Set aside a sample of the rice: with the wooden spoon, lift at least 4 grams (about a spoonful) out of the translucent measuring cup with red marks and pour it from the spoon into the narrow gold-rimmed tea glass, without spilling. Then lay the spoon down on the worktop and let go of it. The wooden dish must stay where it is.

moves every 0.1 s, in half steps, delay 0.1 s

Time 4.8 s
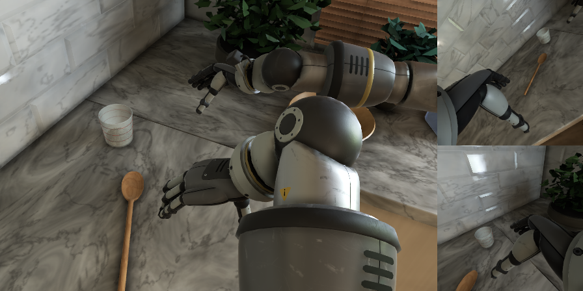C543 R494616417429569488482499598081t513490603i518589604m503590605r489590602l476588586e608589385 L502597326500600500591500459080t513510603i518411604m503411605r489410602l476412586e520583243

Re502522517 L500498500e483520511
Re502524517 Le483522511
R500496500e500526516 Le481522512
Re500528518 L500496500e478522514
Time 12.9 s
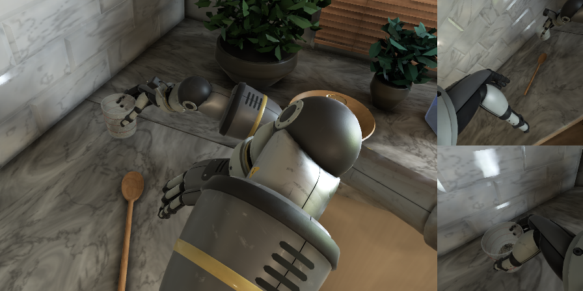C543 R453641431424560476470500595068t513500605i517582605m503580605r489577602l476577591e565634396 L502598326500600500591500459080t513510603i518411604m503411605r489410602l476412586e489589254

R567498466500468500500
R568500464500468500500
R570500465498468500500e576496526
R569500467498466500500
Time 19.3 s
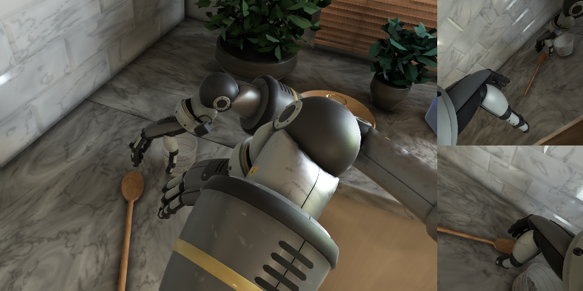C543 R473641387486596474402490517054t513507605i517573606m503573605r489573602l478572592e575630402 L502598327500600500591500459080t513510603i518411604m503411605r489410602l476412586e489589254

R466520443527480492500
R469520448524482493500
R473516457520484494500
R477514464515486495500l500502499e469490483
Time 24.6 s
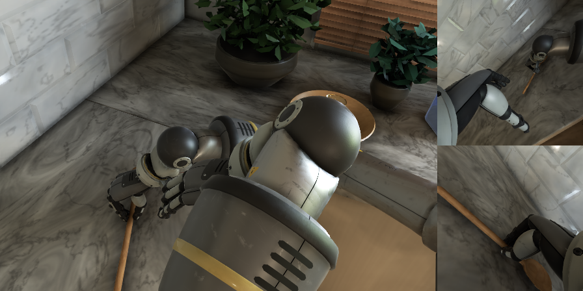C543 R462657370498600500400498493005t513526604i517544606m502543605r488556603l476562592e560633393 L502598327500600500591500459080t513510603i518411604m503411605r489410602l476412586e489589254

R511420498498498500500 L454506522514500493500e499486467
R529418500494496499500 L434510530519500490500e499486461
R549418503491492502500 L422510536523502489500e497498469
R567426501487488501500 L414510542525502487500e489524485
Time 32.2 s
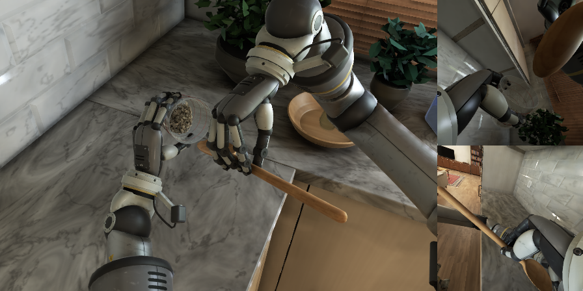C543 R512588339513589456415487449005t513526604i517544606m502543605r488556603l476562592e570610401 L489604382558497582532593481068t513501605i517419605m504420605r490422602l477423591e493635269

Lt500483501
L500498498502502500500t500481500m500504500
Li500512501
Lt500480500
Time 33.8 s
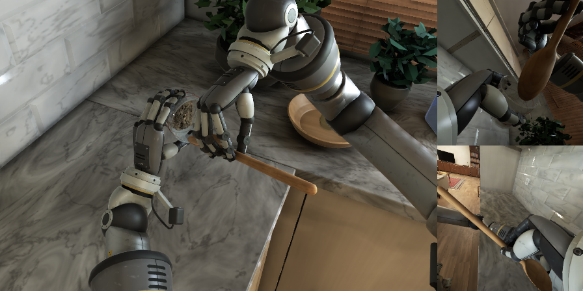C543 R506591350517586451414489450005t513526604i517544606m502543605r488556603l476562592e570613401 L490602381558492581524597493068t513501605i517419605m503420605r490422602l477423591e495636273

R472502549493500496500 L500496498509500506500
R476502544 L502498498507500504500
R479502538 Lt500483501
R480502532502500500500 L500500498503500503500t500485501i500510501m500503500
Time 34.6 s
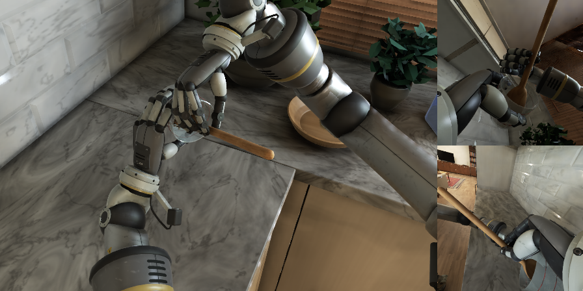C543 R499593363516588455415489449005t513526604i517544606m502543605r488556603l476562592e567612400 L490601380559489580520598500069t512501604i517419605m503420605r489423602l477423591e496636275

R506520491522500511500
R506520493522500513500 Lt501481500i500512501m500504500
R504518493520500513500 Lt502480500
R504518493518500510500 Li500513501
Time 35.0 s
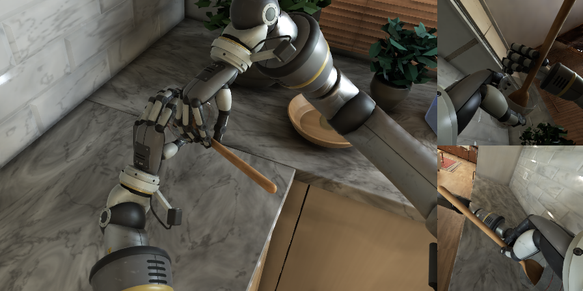C543 R500598361507595469415489448005t513526604i517544606m502543605r488556603l476562592e571613401 L490601380559489580520598500068t512501605i517419605m503420605r489422602l477423591e496636275

R503518495518500510500 L500500500498500500500t502481500i500512501
R503518497520500511500 Lt501484501i500510501
R503516497520500511500 L500500500498500498500t501485501i500509501m500503500
R500514498518500510500 Lt501487501r500502500
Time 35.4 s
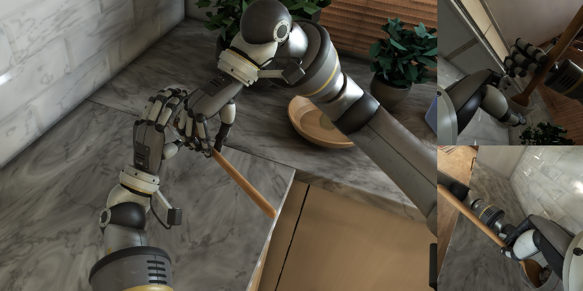C543 R501602361499599484416491446005t513526604i517544606m502543605r488556603l476562592e573613403 L490601380559489580520598499068t513501604i517419605m503420605r489422602l477423591e496636275

R500514500518500510500 L498502500496500499500m500502500
R500514500518500510500 L498502502496500499500t501486501i500510501
R500510502516500510500 L500500500495500497500t501485501
R499508504516500510500 L500502502491500494500
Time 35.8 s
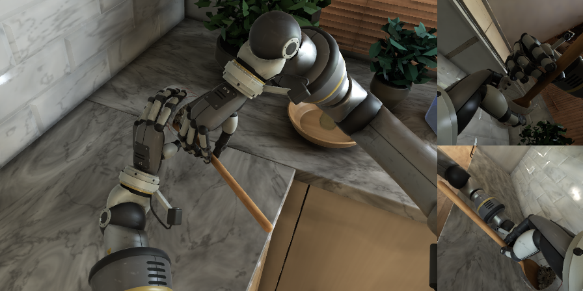C543 R501606361491600499417492445005t513526604i517544606m502543605r488556603l476562592e575614404 L490601381558491581522598496069t511501604i517419605m503420605r489422602l477423591e495636274

R497504503512500511500 L498504502491500494500t503485501m500503500
R500500500501498513500 L500502500491500494500t504484501i500511501m500504500
R504496499494498509500 L500500500491500496500t505484501
R505494497493500503500 L500500500493500496500
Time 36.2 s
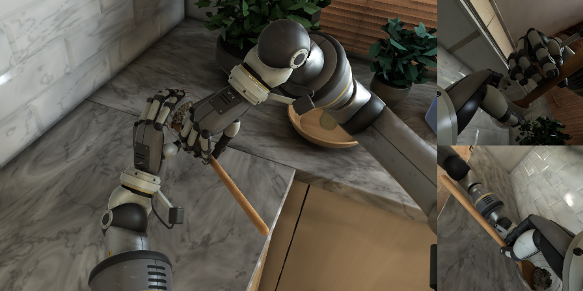C543 R500606361483599503418488444005t514526604i517544606m502543605r488556603l476562592e577615404 L490602381558493581525596490069t511501604i518419605m503420605r489422602l477423591e495636273

R504492493495500495500 L498502502493500496500
R502492490502502484500 L498504502493500496500
R502494492505502479500 L500502502493500496500t500485501i500510501m500502500r500502500
R502494492502502482500 L500502502491500494500
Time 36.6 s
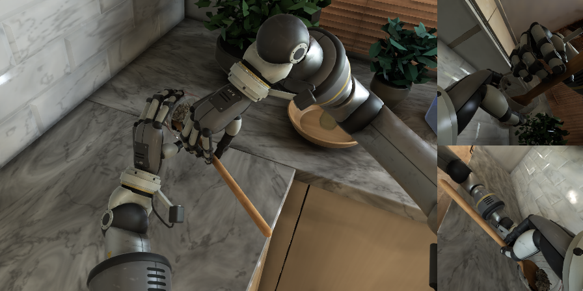C543 R501604360491600502417493445005t514526604i517544606m502543605r488556603l476562592e575614404 L490602381558496581528595485068t514501605i518419605m503420605r489423602l477423591e493635271

R504494493496500491500 L500502502491500494500
R506492493489500504500 L500504502489500493500t498485501
R506492493485500511500 L498504502487500493500
R506494491488500508500 L497504503485500493500
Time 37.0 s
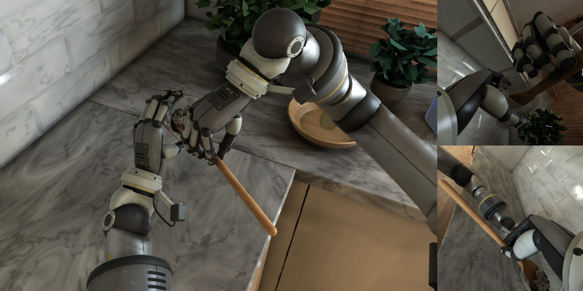C543 R502603358494600497417493445005t514526604i517544606m502543605r488556603l476562592e573612403 L489603382558500582533592477069t513501605i518419605m503420605r489423602l477423591e492634269

R507496489 L499504504485500493500t500484501i500511501m500503500r500503500
R506496491497500497500 L498506502484500490500
R506496491 L498506502482500490500t500482501
R505498489501500496500 L497506503482500490500
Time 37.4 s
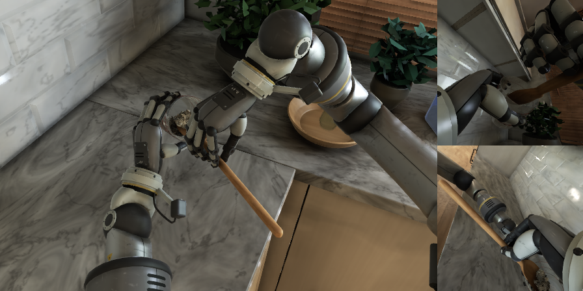C543 R503602356493599492417489446005t514526604i517544606m502543605r488556603l476562592e575614403 L489605382558506581539586466069t513501605i518419605m503420605r489423602l477423591e491632266

R505500489 L497506503482500490500
R507504489504500501500 L498508502480500489500i500512501
R507506489507498504500e507494504 L500506502480500489500t501481500m500504500
R507506489507500504500 L500508502480498489500i500513501
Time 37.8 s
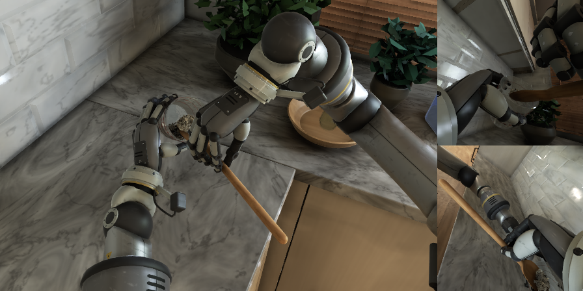C543 R505603353493600494417491445005t514526604i517544606m502543605r488556603l476562592e574613403 L489606383559513580545576454068t512501605i518419605m503420605r489423602l477423591e489628263

R506504491505500503500 L500508502480500489500
R504500493505500503500 L500508502478500487500t500482500i500512501
R504498493 L500506502478500487500t500484501i500510501m500503500
R504498493502500502500 L498506500480500489500t500486501i500509501
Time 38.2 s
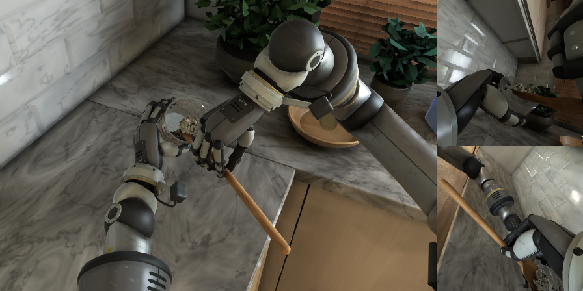C543 R506603351491600499417492445005t514526604i517544606m502543605r488556603l476562592e575612403 L489609384561521577553562442068t513501604i518419605m503420605r489423602l477423591e487619261

R503498495502500502500 L500508500482500490500t500488501i500508501m500502500
R503498497504500501500 L500508502484500490500i500509501
L500504500487500493500t500487501
R500498498 Lt500486501i500510501
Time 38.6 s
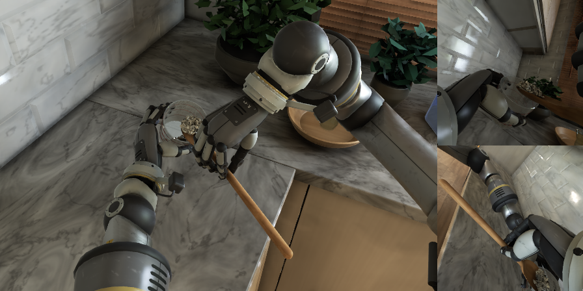C543 R506603351490599501417492445005t514526604i517544606m502543605r488556603l476562592e575611403 L488610384562526574557550435069t513501604i518419605m503420605r489423602l477423591e486611260

hold
hold
hold
hold
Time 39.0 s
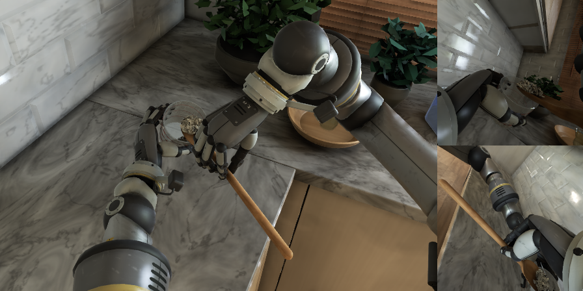C543 R506603350490600501417492445005t514526604i517544606m502543605r488556603l476562592e574611403 L488610383562526574557550434069t513501604i518419605m503420605r489423602l477423591e486611260

hold
R505504507500502500500 L497510512495496497500
R509506514500506500500 L497522524488490491500
R515508522500510500500 L498528534485486486500
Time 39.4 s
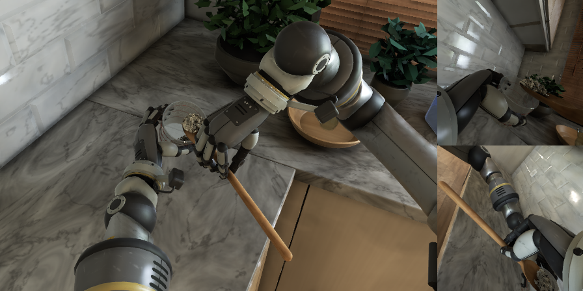C543 R507603351490600501416492446005t514526604i517544606m502543605r488556603l476562592e575611404 L488612385561527574559547434069t513501604i518419605m503420605r489423602l477423591e487610261

R518510527502512500500 L495532538483484486500
R523514532502514500500 L495540542481482483500
R526516539500518500500 L494542546479480483500
R531520546500522500500 L495544550477480482500
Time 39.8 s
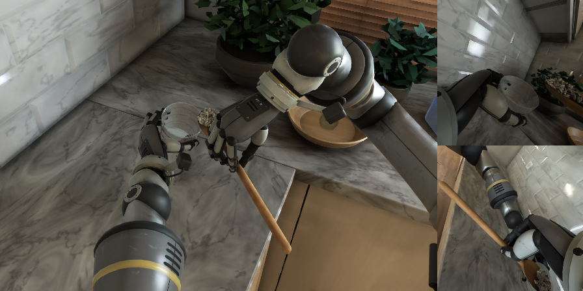C543 R512606358490599503411492454005t514526604i517544606m502543605r488556603l476562592e582613406 L487620394555530578572530437069t513501604i518419605m503420605r489423602l477423591e489610267

R535522553502522500500 L495542550477480482500
R540524558502526498500 L495548548478480481500
R543526563502528498500 L494556546479480483500
R546528568504530499500 L494566536484484488500
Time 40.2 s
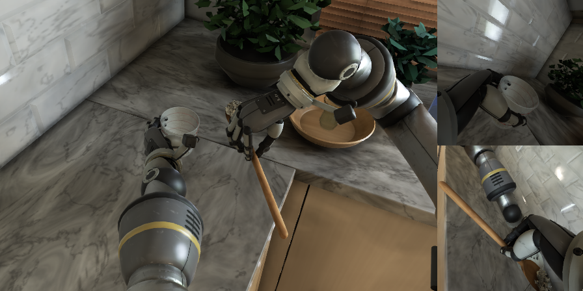C543 R520611370491599505404493472005t514526604i517544606m502543605r488556603l476562592e597615409 L485631405548537580583509446069t513501604i518419605m503420605r489423602l477423591e495606279

R549530573504532499500 L497572524490490491500e519548533
R551532573502534500500 L497568512495494495500e507564514
R550532575502534500500 L500558502e503560503
R550530575502532498500 L500542500e502546500
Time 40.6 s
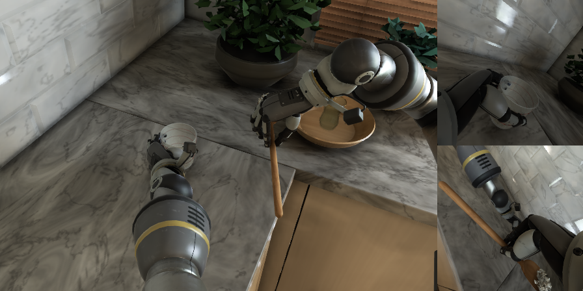C543 R532619389493599510400493500005t514526604i517544606m502543605r488556603l476562592e624613407 L485647410545540580587500451069t512501604i518419605m503420605r489423602l477423591e500617287

R549530573504532499500 L500528500e502530500
R549532573502534498500 L500516500e502516500
R549530575502534500500 Le500506500
R547528570504532501500
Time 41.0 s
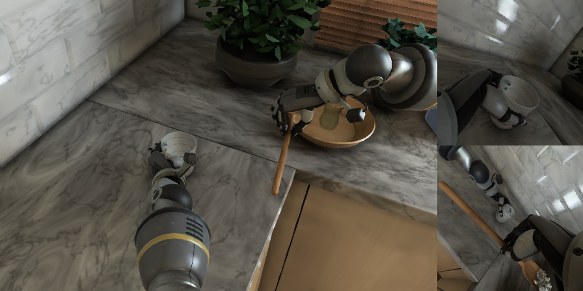C543 R543626405497599513403494525005t514526604i517544606m502543605r488556603l476562592e642607401 L485651409544540580587501451069t513501604i518419605m503420605r489423602l477423591e501621287

R544528568504528499500
R540526560502526498500e538488478
R537522556502524500500
R532518548502522500500
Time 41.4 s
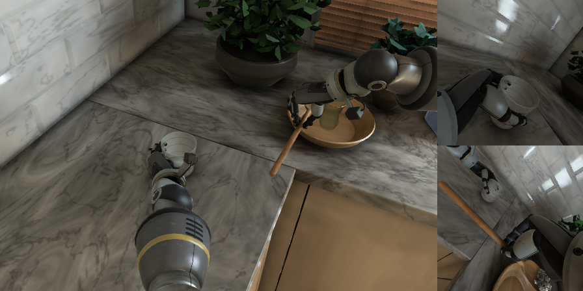C543 R552631417500599515409493542005t514526604i517544606m502543605r488556603l476562592e650604396 L485651409545539580587501451069t513501604i518419605m503420605r489423602l477423591e501621287

R528518541502520500500
R523516536502516500500
R520512529500512498500
R514508522500510498500
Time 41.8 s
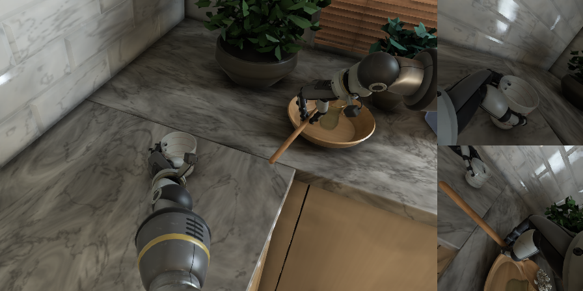C543 R558635426502599516416493554005t514526604i517544606m502543605r488556603l476562592e654602393 L485651409545539580587501451069t513501604i518419605m503420605r489423602l477423591e501621287

R511506517502508500500
R506504510
Lt498486501i499510501m501502500r501503500
hold
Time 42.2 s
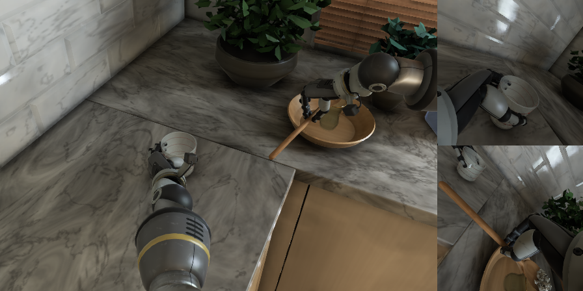C543 R560636429503598517418492557005t514526604i517544606m502543605r488556603l476562592e655601392 L485651409545539580587501451069t513501604i518419605m504420605r490423602l477423591e501621287

hold
R500498502495500503500 Lt498485501
R501498504490502508500 Li499511501m500503500
R503496507487502511500 Lt498484501
R502494509484500515500
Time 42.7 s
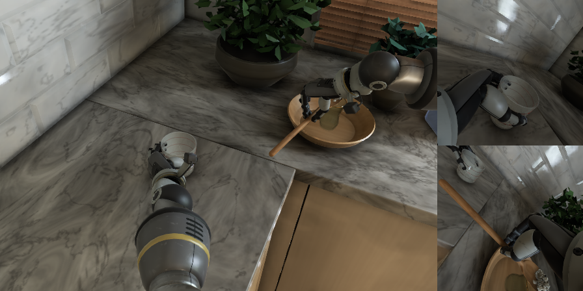C543 R560636429500599513419492558005t514526604i517544606m502543605r488556603l476562592e656601392 L485651409545539580587501451069t513501604i518419605m504420605r490423602l477423591e501621287

R503490507482500514500
R505486507482500514500 Lt499483500
R505482507484500517500 Lt499482500i500512501
R505482505482500516500
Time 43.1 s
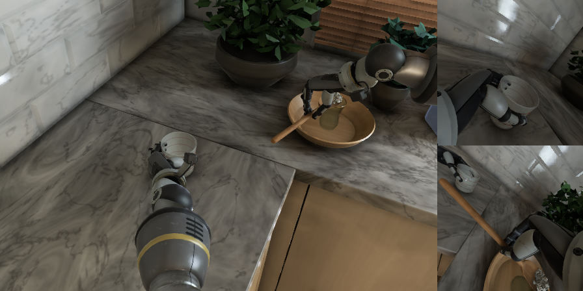C543 R560634430489599501420491559005t514526604i517544606m502543605r488556603l476562592e658601390 L485651409545539580587501451069t513501605i517419605m504420605r490423602l477423591e501621287

R505482505482500514500e505510497 Lt499484501
R505480507482500514500e507516497 Lt498486501i499509501
R505482507482500516500 Lt498488501m500502500
R506484508482500514500 Lt498488501
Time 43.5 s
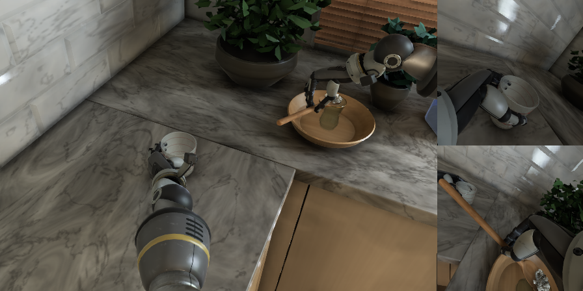C543 R561629431477596488421489561005t514526604i517544606m502543605r488556603l476562592e660603389 L485651409545539580587501451068t513501604i518419605m504420605r490423602l477423591e500621287

R508484508484500515500 Lt499487501
R508484508484500517500 Lt499486501i500510501
R508484510482500516500 Lt499485501
R508484512482500514500 Lm500503500
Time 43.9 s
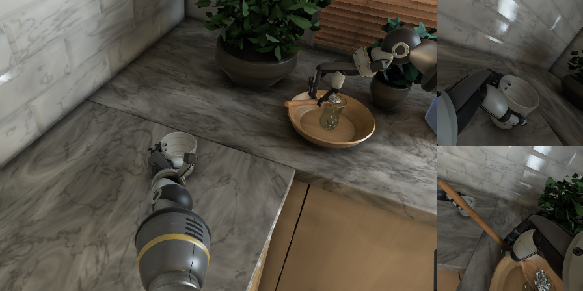C543 R562625433464589474423487562005t514526604i517544606m502543605r488556603l476562592e661606388 L485651409545540580587501451069t513501604i518419605m504420605r490423602l477423591e500621287

R509486512482500514500 Li499511501
R512486511482500514500
R511486513482500514500
R509488512482500514500
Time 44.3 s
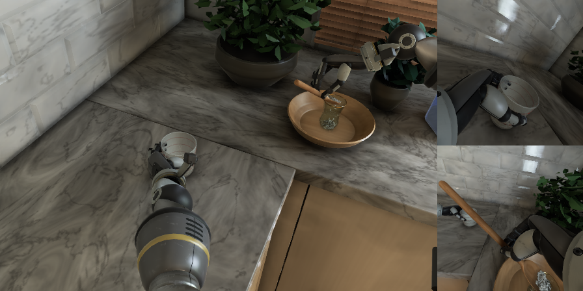C543 R564622435455582464424487564005t514526604i517544606m502543605r488556603l476562592e661607388 L485651409545540580587501451069t513501604i518419605m504420605r490423602l477423591e500621287

R509488512484500517500
R511488513484500517500
R511490513485500513500
R508494510487500511500
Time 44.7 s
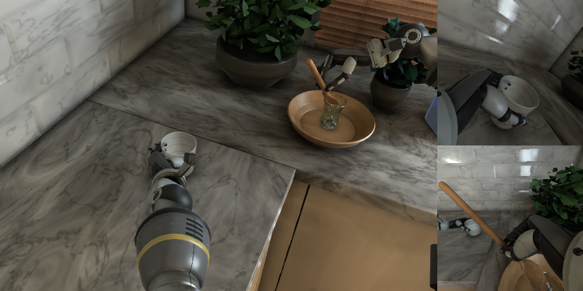C543 R566619437446570454426486566005t514526604i517544606m502543605r488556603l476562592e661610389 L485651409545540580587501451069t513501604i517419605m504420605r490423602l477423591e500621287

R505496505492500506500
hold
hold
hold
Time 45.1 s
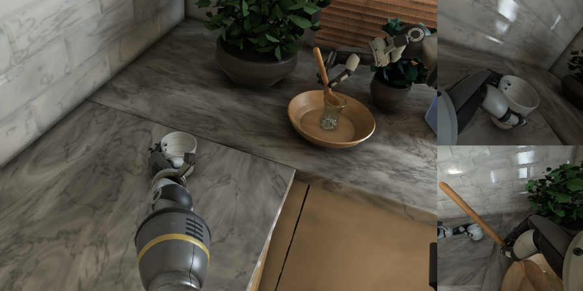C543 R567618438442564450427486567005t514526604i517544606m502543605r488556603l476562592e661611389 L485651409545540580587501451069t513501604i517419605m504420605r490423602l477423591e500621287

R492484490507502495500 L500486500
R483466478514502491500 L500468500e495486495
R474454461519500488500 L500448500e494484492
R467452447521494488500 L500438498e492484490
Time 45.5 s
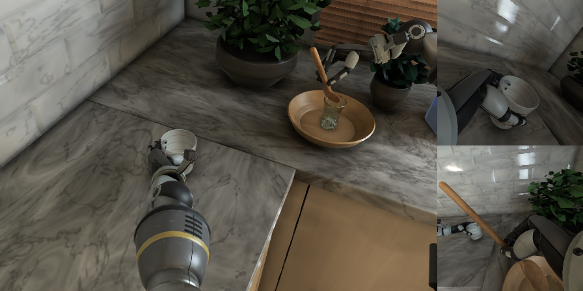C543 R565614436444569454427485566005t514526604i517544606m502543605r488556603l476562592e661609389 L485648410545539580587501451069t512501604i517419605m504420605r490423602l477423591e500619287

R460460431518484492500 L501428494505502505500e488488483
R458470416513476497500 L503424486514504511500t501485501i500511501r499503501e483492476
R457478408509470498500 L503438480521506517500e481512467
R457480408506466499500 L505456477524510520500e481538465
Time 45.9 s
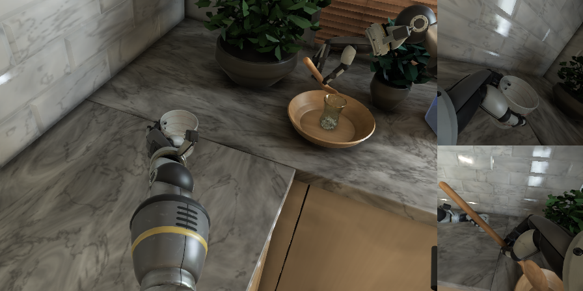C543 R557606422453578458419482556005t514526604i517544606m502543605r488556603l476562592e659607390 L485633408544538582586507450069t512501604i517419605m504420605r490423602l477423591e497617283

R455482408506466499500 L506470475526510520500e485554468
R455482408508466500500 L504472474528508523500t501485501m499503500r500502500
R458480406508466500500 L504472472528508523500
R458480406508468500500 L506474473528510523500
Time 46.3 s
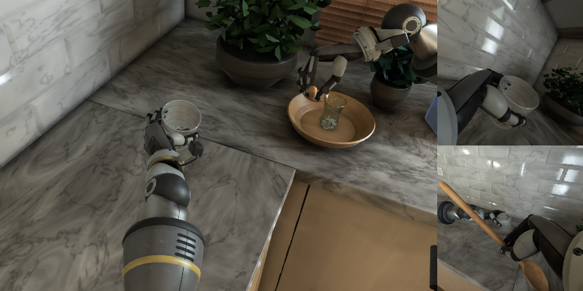C543 R548602401466581453408480532005t514526604i517544606m502543605r488556603l476562592e652608396 L486624403544529585580530448069t512501604i517419605m503420605r489423603l477423591e494627276

R457482408507468497500 L504478474526510522500
R457482408507466497500 L504478474526508522500
R457480408508466500500 L504474472528508523500
R455480408508468500500e399504530 L504474474528510521500
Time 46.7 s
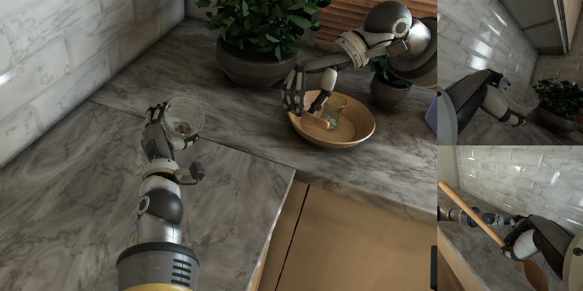C543 R539597380479584450402480507005t514526604i517544606m502543605r488556603l476562592e636609404 L487618397546519587569554452069t512501604i517419605m503420605r489423602l477423591e494635272

R456482406506468499500e392498523 L504474474526510520500
R458482406506468499500e388492513 L506476475526510522500
R458482406506466499500e384486504 L504476474526508522500
R458480406506468499500 L504474474528508523500
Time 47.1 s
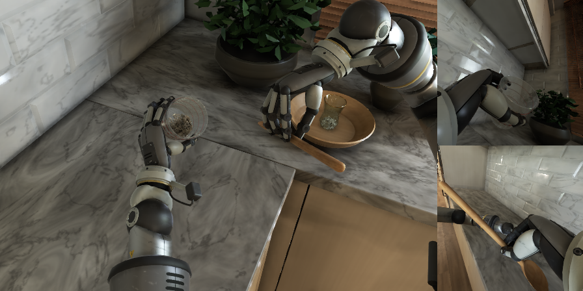C543 R529594360492587452404481481005t514526604i517544606m502543605r488556603l476562592e612609409 L488612391549509586555574460069t512501604i517419605m503420605r489423602l477423591e494639270

R457482408508468500500 L504478474526510522500
R456482416508468500500 L503476476524510520500
R453484444506474501500 L503476478523508518500
R453488479504480501500 L504480482521506517500
